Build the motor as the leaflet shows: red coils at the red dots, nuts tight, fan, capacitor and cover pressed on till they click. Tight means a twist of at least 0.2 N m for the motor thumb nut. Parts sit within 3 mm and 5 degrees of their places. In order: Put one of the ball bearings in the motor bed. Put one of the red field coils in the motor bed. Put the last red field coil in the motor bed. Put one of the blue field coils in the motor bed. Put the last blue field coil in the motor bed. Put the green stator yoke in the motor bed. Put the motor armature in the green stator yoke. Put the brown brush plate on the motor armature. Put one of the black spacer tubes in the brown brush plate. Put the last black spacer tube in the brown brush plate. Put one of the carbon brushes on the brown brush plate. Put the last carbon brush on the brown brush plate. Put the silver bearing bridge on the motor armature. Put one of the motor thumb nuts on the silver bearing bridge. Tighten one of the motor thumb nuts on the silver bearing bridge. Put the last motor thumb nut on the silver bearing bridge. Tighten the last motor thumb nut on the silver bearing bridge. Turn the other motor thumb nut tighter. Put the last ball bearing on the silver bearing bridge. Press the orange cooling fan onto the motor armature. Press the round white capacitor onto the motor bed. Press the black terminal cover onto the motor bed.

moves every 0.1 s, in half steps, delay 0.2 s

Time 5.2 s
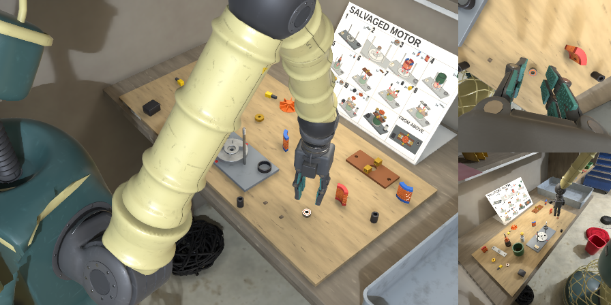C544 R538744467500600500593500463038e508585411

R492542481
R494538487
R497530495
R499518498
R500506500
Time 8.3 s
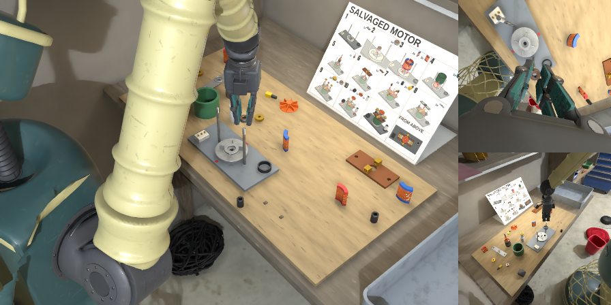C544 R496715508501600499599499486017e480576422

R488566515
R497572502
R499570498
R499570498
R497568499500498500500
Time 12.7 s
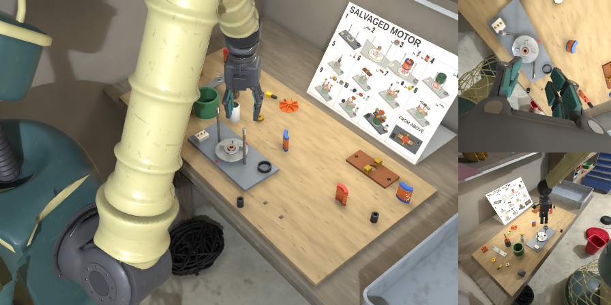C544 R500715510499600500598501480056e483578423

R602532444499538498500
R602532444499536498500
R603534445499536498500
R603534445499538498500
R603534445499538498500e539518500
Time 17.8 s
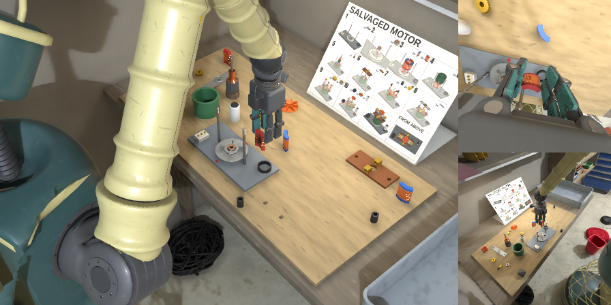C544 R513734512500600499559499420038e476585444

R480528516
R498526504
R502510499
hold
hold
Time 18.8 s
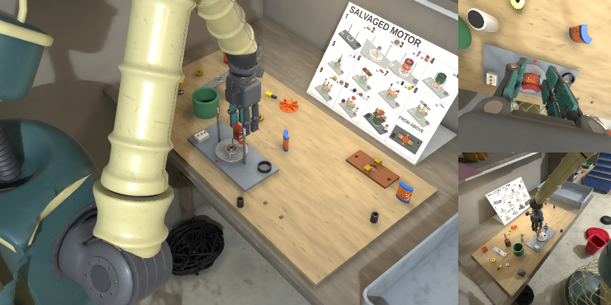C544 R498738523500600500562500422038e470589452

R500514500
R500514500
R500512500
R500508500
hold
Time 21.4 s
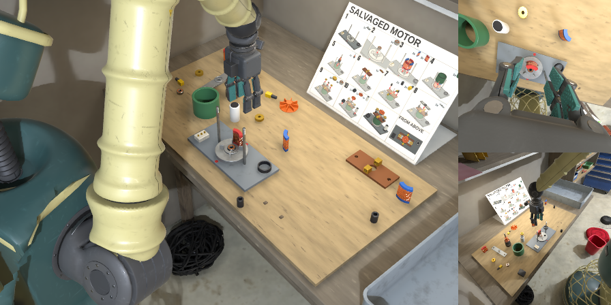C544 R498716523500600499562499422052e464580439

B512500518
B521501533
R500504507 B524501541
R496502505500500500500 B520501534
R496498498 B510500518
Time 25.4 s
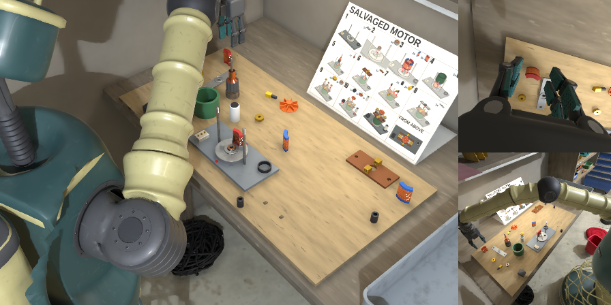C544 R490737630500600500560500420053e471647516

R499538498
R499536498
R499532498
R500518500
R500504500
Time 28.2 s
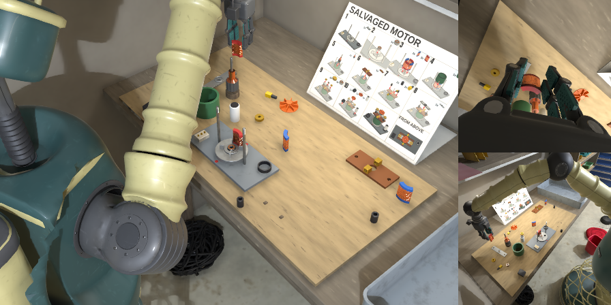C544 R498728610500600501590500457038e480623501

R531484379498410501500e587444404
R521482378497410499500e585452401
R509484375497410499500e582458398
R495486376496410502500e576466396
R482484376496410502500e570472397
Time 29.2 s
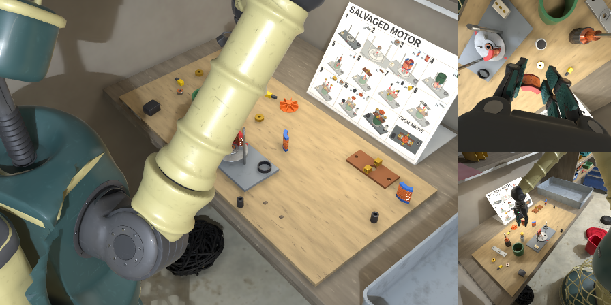C544 R501720545499600501532499595038e521597446

R437492393496410502500
R440500398496416502500
R452522421498438501500
R467542445498464501500
R480560470498482501500e514520522
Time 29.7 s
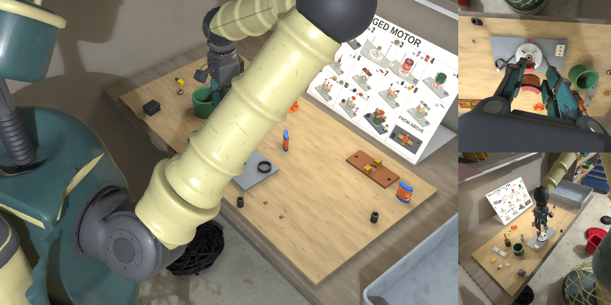C544 R485718517500600501452499588038e533598426

R491566487
R497560495
R498546496
R499526498
hold
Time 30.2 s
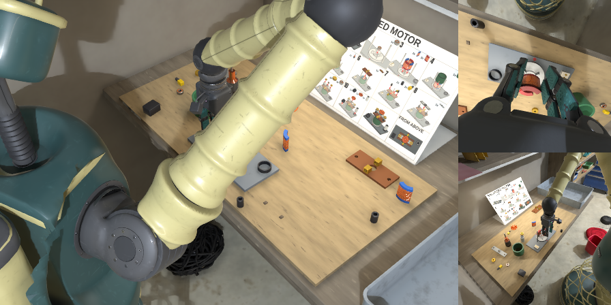C544 R480732509499600500437500578038e535602432

hold
hold
hold
hold
R498498501
hold
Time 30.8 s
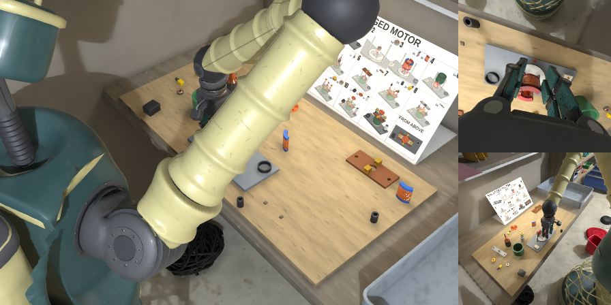C544 R480736509499600500437499578038e535602434

hold
R498500501
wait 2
R502506499
R502514499498500501500
R503516501
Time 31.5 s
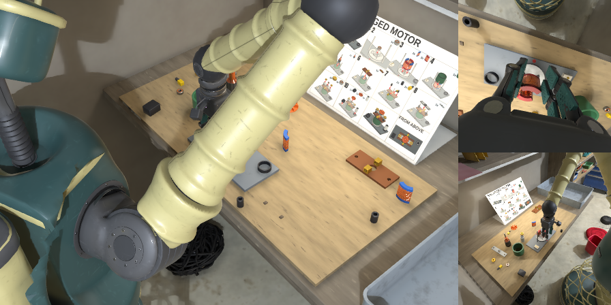C544 R480736509499600500437499578038e535602434

R501512502
R500508500
R499508498
R500510500
R500512500
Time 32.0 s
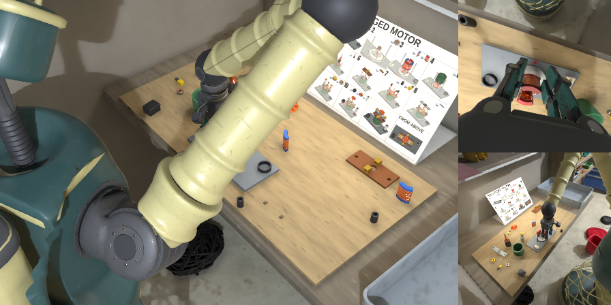C544 R480740509499600499437500578038e535604437

R498512501
R497510499
hold
R500502500
hold
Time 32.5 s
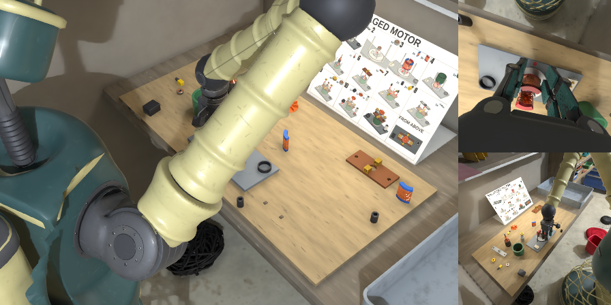C544 R480743509499600499437500578038e535604439

hold
R500500500500500500515
R500500500500500500514
hold
hold
R498500501
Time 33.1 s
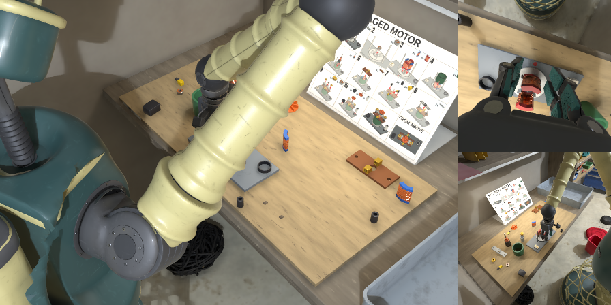C544 R481743509499600499437500578052e535604439

hold
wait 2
R499482498
R500462500
R500436500e508488455
R501418502e510486443
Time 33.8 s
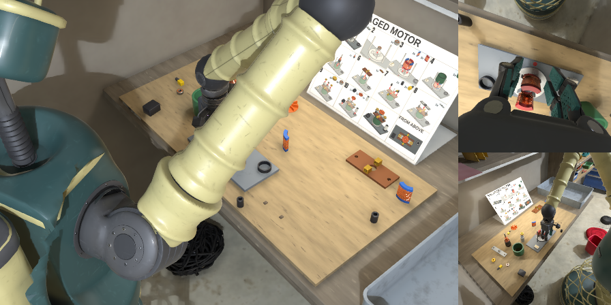C544 R480743509499600499437500578052e535604438

R508412503e508486439
R516416505499506498500e506488443
R524440508499530498500e494482458
R531466511498558501500e478474475
R534486514498578501500e462466488
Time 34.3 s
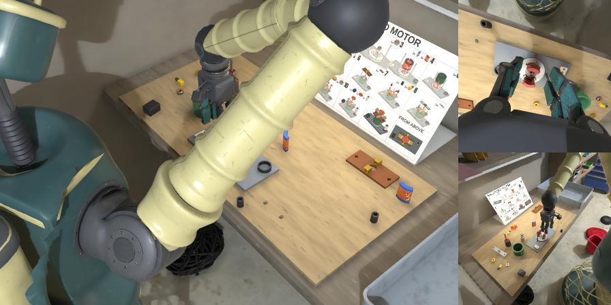C544 R482724509499600500438500578052e537600424

R534494514499588498500e452460494
R535500511501592497500
R535502511501592497500
R536504513499592498500
R536504513499592498500
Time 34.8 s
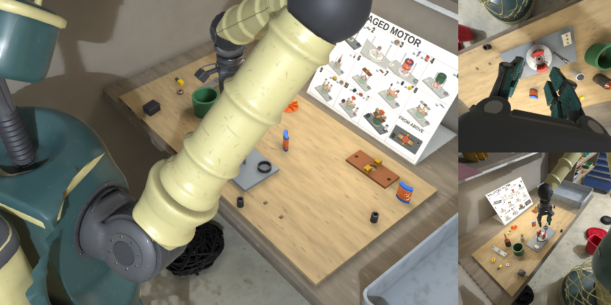C544 R491717512499600500505500600052e527591420

R538504512499592498500
R537504510501592497500
R535506511501592497500e438476528
R536506513500592500500e442480531
R538506512500592500500e437482535
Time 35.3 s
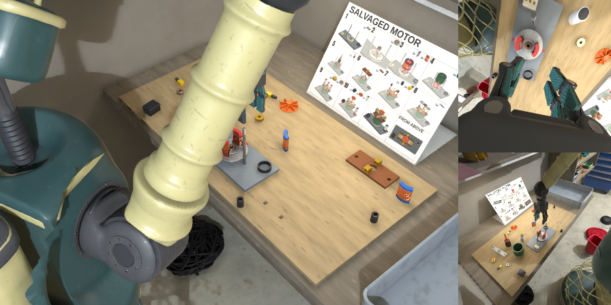C544 R501718515499600500575501567052e509582425

R536504513499590498500e435486539
R533504512499590498500e434490542
R535506511501592497500e437494544
R537506510499592498500
R535506511499592498500
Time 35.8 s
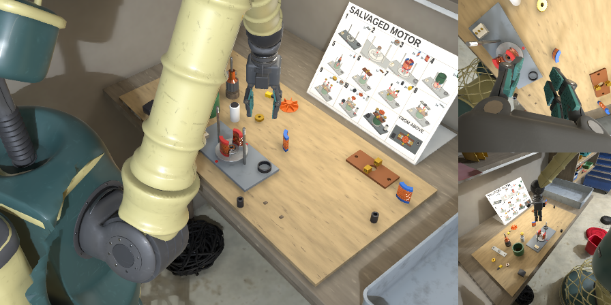C544 R511720518499600500597501478052e493578435

R533508512499592498500
R532512510499590498500
R532518510499590498500
R531524508500586500500
R528536510502558499500
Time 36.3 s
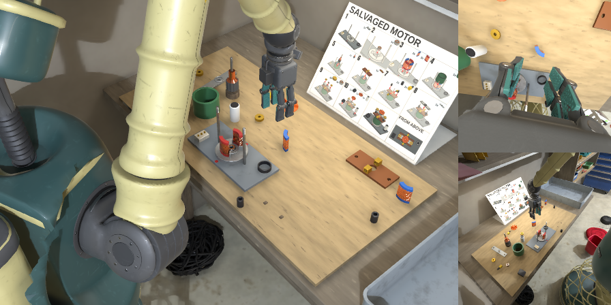C544 R521722521499600500545500411052e478579449

R525548509501526497500
R518552504499508498500
R507548501
R500528500
hold
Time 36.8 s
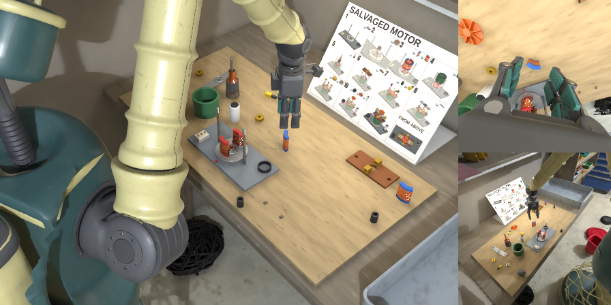C544 R528733523499600499501499400052e476586463

hold
hold
R500500500
R494506501500500500504
R482514500
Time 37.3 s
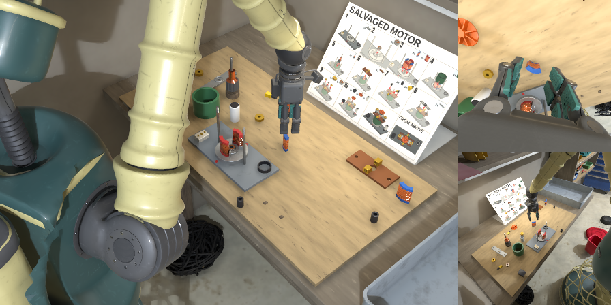C544 R528737523500600500502500400052e477588465

R472522499500498500500
R470528498502496499500
R475530500
R487532500
R496530500
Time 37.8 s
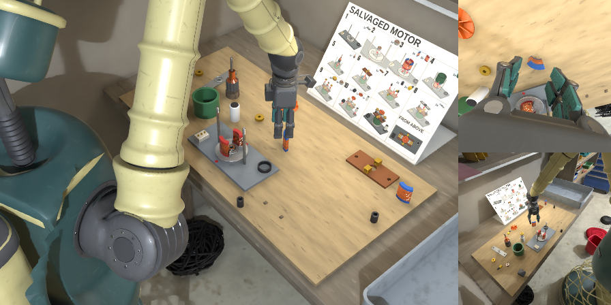C544 R524740523500600500503500400056e476589467

R500528500
R500520500
hold
hold
R499500498
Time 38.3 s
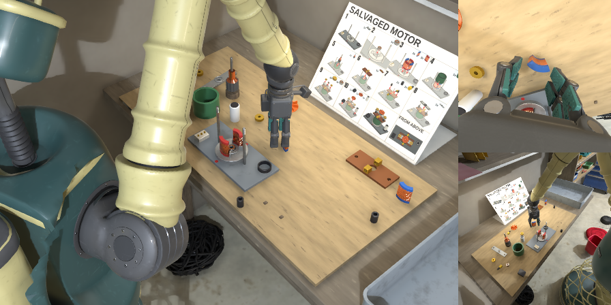C544 R522749524500600500503500400056e478592471

hold
R500500500500500500460
R498498501500500500460
R498498501500500500460
R500500500500500500460
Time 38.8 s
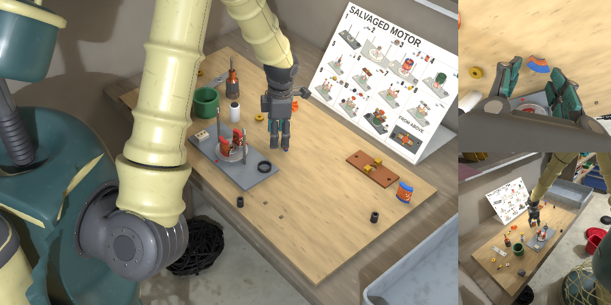C544 R522749523500600500503500400056e479592471

R500500500500500500490
R500500500500500500490
R500500500500500500490
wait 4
R496480497500494500500
R493460495500482500500
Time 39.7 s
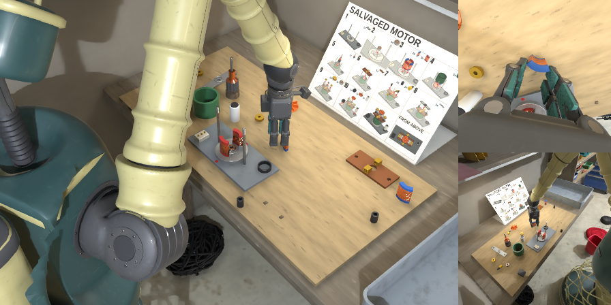C544 R522749524500600501503501400038e479592471

R483448489500454500500
R474446484498428501500
R472446481498418501500
R471446479498416501500
R469446480500414500500
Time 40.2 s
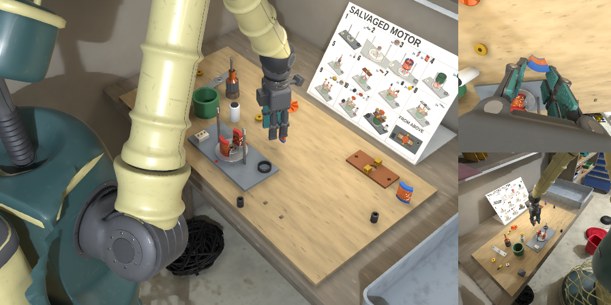C544 R518739521500600500535500406038e479586461

R468446478500414500500e544474416
R471446479498414501500e550480415
R471448479498414501500
R469448480499416503500
R467446481501416502500
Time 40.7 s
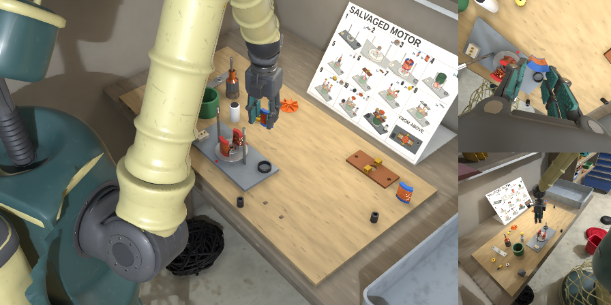C544 R510725516500600500592500461038e488578439

R469446480500414500500
R469452480498416501500
R466470479498428501500
R465494478500444500500
R475528484500468500500
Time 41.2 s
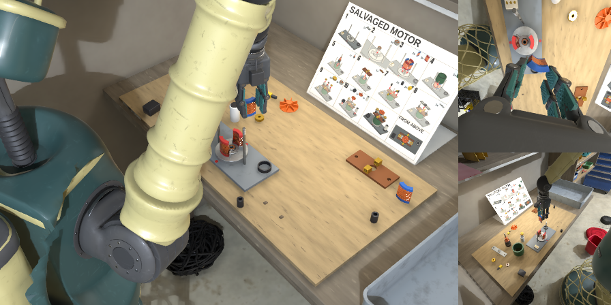C544 R502711510500600500592500540038e502577417

R487554493
R496568500499500503500
R498568501
R499566498
R499564498e503516553
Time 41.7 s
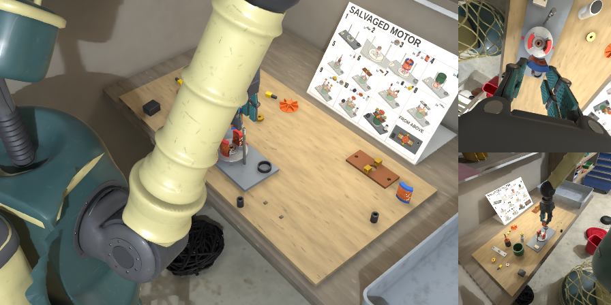C544 R497719507500600500578500562038e507580420

R499556498e502516546
R500544500e500512538
R500524500e498506522
Re499502507
R497498499
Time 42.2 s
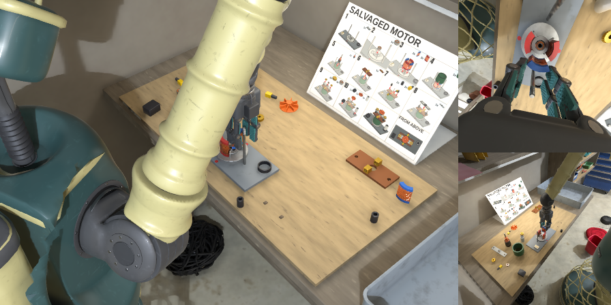C544 R497736507499600500578500562038e508584433

hold
R500500500
R500506500
R498512501
R498514501
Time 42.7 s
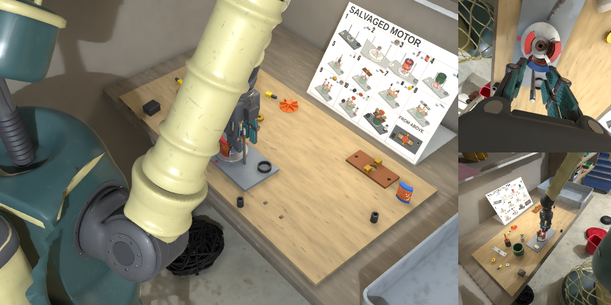C544 R497737507500600500578500562038e508584434

R500510500
R499508498
R499508498
R500510500
R500512500
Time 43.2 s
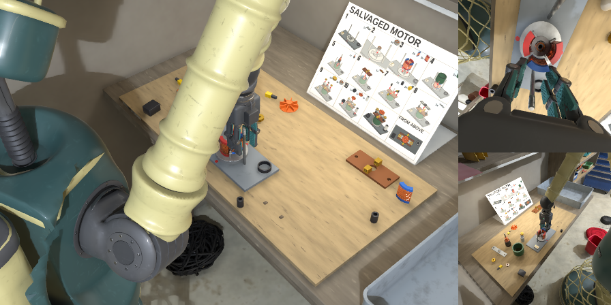C544 R497739507500600500578500562038e508585437

R498512501
R498510501
R498506501
R499502498
R499502498500498500500
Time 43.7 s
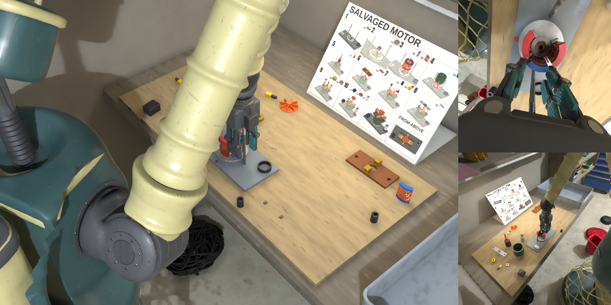C544 R497743507500600500578500562038e507586440

hold
R500502500500500500514
hold
hold
hold
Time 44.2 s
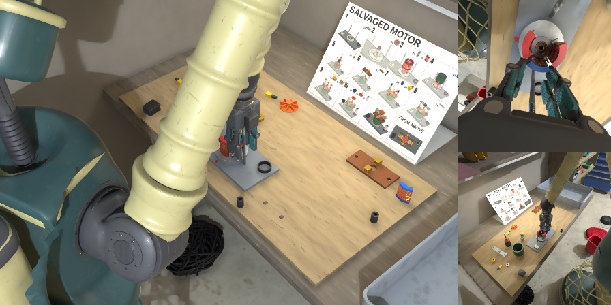C544 R497743507499600501578500563043e508586440

hold
hold
R500482500
R503466496500498500500
R520458483500488500500
R545462465500476500500
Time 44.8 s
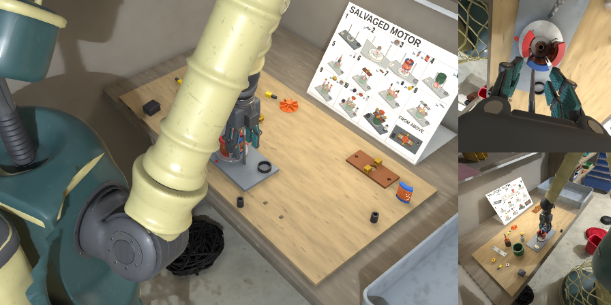C544 R497741507499600501578500563052e508586439

R576476446500460500500e581518396
R593492433498448501500e599536384
R603498425497442499500e598546378
R604498427499442498500
R605498433499442498500
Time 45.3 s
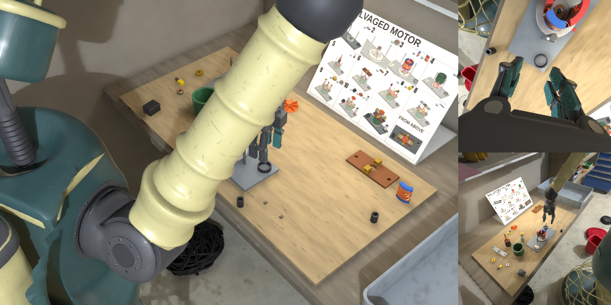C544 R514734494499600500553500585052e524589415

R602500441499444498500
R581500460499458498500
R551500477498474496500e525530457
R535498489498482496500
R532498492499484498500
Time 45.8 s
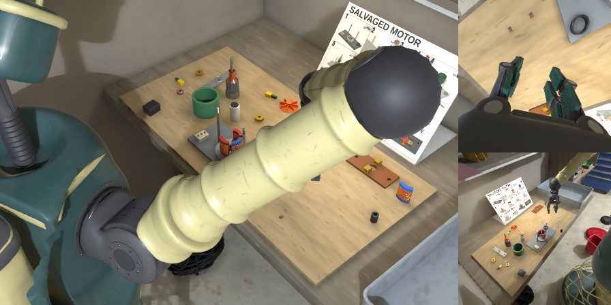C544 R539734479498600501509499600052e544604383

R533498489499484498500
R534502487499484498500e486484503
R547500486499478498500e453446531
R578496486499462498500e455450531
R606494482499450498500e489490506
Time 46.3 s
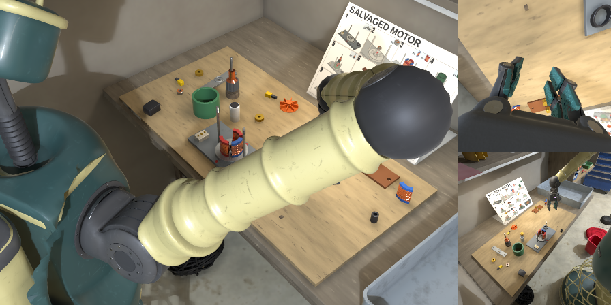C544 R549735475499600500493500600052e546607378

R624496482500444500500e525528480
R630502485500442500500e548554466
R624502491500442500500
R605502494499450498500
R572508496498466496500
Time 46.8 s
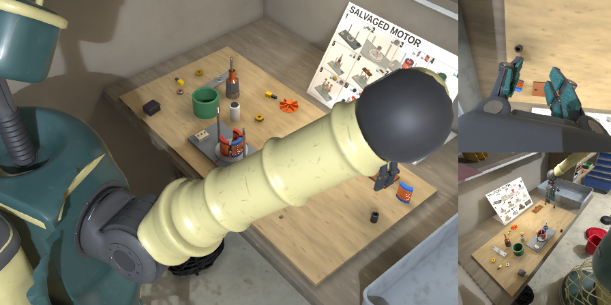C544 R580734471499600500447499585052e547608377

R542514498498480496500
R517510502501490497500
hold
hold
hold
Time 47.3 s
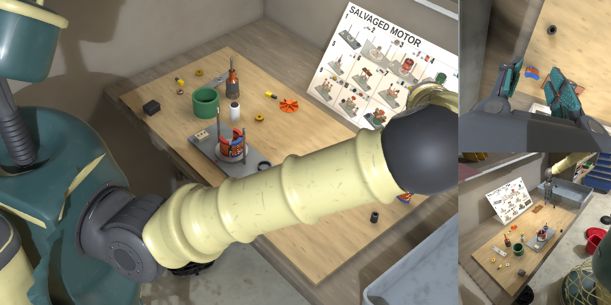C544 R594737470500600500428500570052e555619373

hold
R499518503500504500504
R499532503500508500500
R499540503
R501538502e515518512
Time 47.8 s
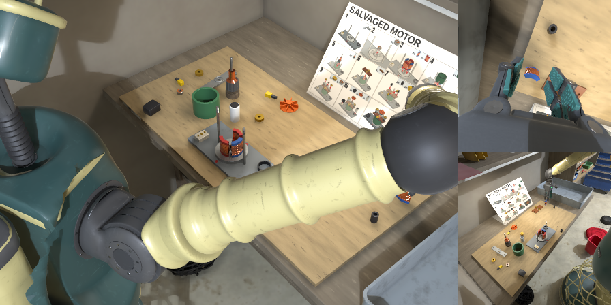C544 R594739470500600500430500571055e556619374

R498536501e514518509
R497530499e509514509
R497516499e506506506
R498504501e504502503
hold
